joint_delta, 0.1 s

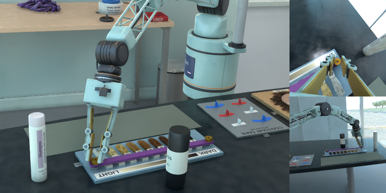R joints -46 71 46 10 36 -21, 863 897 65, 25 40 -88, 87 -50 2, 26. Torso joints 161. Camera 1171 2195 839, -31 -87 -39, -95 32 5

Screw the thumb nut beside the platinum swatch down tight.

R486497507414489689496
